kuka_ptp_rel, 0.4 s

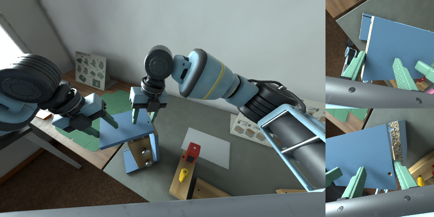R joints 105 13 -71 97 94 -91 65, 422 53 1070, -9 30 -95, 31 -90 -32, 55. L joints 95 52 -56 130 95 -96 96, 383 174 1073, 10 -27 -96, 32 -90 29, 55. Torso joints 457. Base. Head -3 45. Camera 164 -4 1376, 71 -4 -70, -5 -100 0

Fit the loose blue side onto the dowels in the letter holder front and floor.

R: PTP_REL {A1 -1.70, A2 1.69, A3 -0.51, A4 0.96, A5 -1.11, A6 0.69, A7 -1.22}
R: GRIP(52.1)
L: PTP_REL {A1 -1.46, A2 -1.41, A3 -1.52, A4 0.09, A5 -3.25, A6 1.16, A7 0.37}
L: GRIP(52.0)
